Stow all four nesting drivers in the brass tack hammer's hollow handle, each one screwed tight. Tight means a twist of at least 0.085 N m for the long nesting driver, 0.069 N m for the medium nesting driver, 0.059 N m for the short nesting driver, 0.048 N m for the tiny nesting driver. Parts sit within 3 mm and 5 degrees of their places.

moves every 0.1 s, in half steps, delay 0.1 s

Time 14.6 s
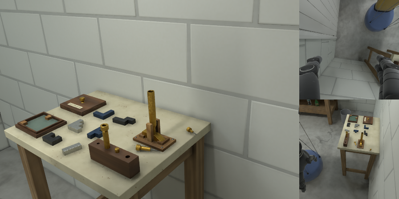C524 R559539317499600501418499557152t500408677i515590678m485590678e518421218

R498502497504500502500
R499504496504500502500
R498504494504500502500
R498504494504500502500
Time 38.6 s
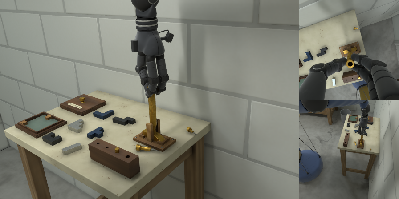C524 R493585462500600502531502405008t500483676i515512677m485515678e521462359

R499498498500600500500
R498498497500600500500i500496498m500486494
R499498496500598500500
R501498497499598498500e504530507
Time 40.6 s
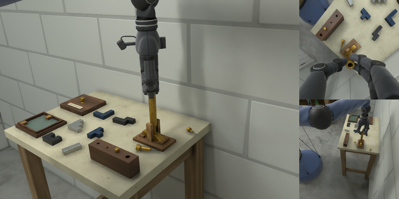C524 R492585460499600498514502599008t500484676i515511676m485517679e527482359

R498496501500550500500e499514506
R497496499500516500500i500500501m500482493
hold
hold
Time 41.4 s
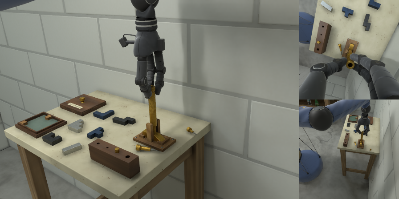C524 R492585460499600499535501594009t500483676i515512677m485517679e527480359

R501496497499410498500t500497500i500503500m500504500e488476508
R501496497499408498500t500496500i500504499m500505500
R500496500500406500500t500494500i500509500m500505500e489476505
R500498500500404500500i500509500
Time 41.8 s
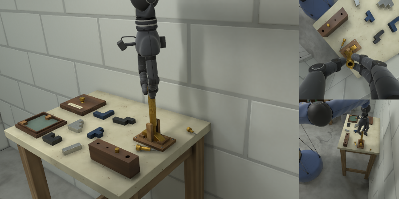C524 R493585460500600498467502594019t500478676i515517677m485522679e525474360

R500496500502402499500i500508500
R500496500500402500500i500503500m500500499e489474502
R498494501500402500500i500500501
R497496502502402499500e486472504
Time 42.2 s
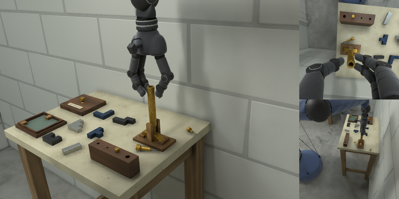C524 R494585460501600499416501554028t500475676i515526677m485524678e523469360

R498496501502402499500
R498496501500402500500i500499500
R498496504500402500500e483472506
R497498502500404500500
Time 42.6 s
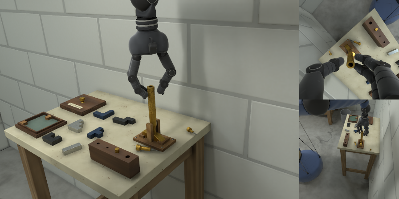C524 R494585461501600500404501471027t500475676i515525678m485524678e519460361

R497494502500402500500
R496496501500402500500e479472509
R496496501500402500500
R494496502500402500500
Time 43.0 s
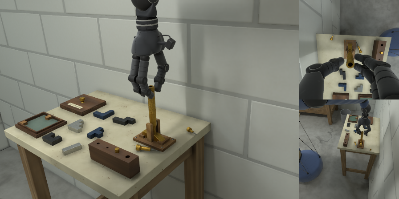C524 R494585461500600500451500413027t500475676i515524678m485524678e514452362

R494496502500400500500e472468509
R494496499500398500500
R494496499500398500500
R494496499501398502500e467468512
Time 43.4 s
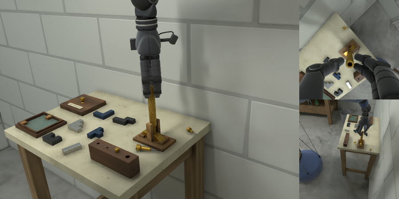C524 R493585461500600500526500404027t500475676i515524678m485524678e507444364

R494494499501398502500
R493496497502398499500
R495496496502396499500
R498496497500394500500
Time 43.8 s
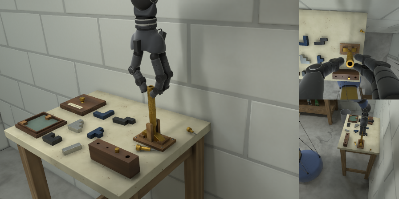C524 R492585461500600500587500452027t500475676i515524678m485524678e499436366

R498496497500398500500e470484512
R496498498502404499500e490498507
R498496497502432499500e502506503
R498496497500472500500
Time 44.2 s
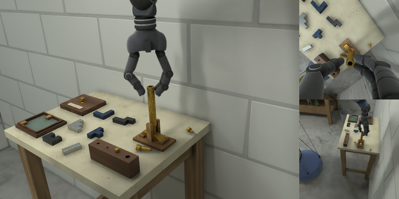C524 R492585461500600500597500524027t500475676i515524678m485524678e495432366

hold
hold
R499498498t500505500i500494499m500496500e508514502
R501496494e516516499
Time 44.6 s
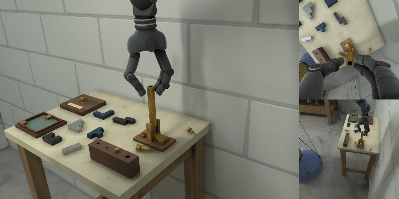C524 R492584460500600500595500530025t500476676i515523678m485523678e496433366

Rt500505500i500495500m500496500e513514501
Rt500505500i500496500m500496500
Rt500499500i500496500m500496500
Rt500499500i500501500m500496500
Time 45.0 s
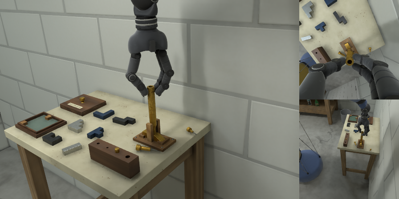C524 R493584460500600500595500530016t500480677i515519678m485518678e497433365

R497498499500504500500m500496501e509516503
R497498499500510500500m500496501e522524500
R497498499500522500500m500495500e529532498
R497498499500540500500m500494500
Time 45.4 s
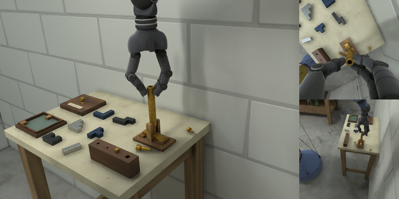C524 R493584460500600500598500521016t500479677i515520678m485513679e501436364

R498498501499568498500m500494500
R498496504499592498500t500504499i500497499m500498499
R497498502500602500500t500511496i500492497m500494496
R498498501500602500500t500517494i500487496m500490495
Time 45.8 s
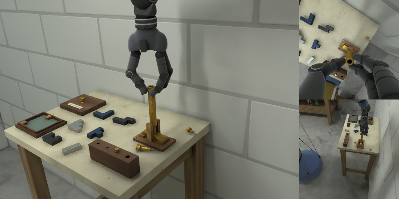C524 R493584460500600500591500458010t500480676i515518678m485508677e508444363

R501498502500604500500t500518493i500487495m500489495
R501498502500604500500t500516493i500486495m500493497
R503498501500602500500t500515493i500484494m500497499
R502500499500600500500i500483494m500499500e520540501
